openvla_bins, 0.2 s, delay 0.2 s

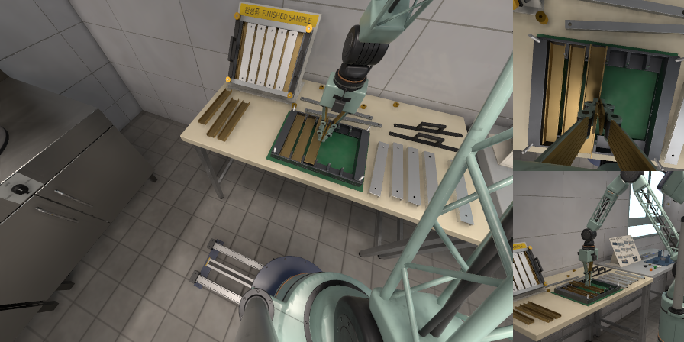R 281 -150 754, 0 52 86, 92 34 -21, 2. Base. Camera 634, 0 -51 -86

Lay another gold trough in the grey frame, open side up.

128 130 131 128 128 128 0 128 128 128
